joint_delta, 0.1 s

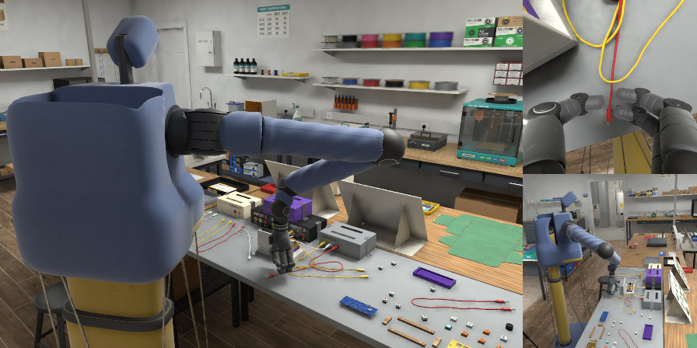R joints 75 74 -117 132 -59 -30 -74, 386 -413 27, 0 0 -100, -82 -57 0, 14, tips 0 -19 159, 15 18 160, -15 18 160. Torso joints 905. Base. Camera -1071 -642 890, 93 19 -30, 20 -98 -1

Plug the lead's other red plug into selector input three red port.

R478477489506519469518501i500500500m500500500 B500500500
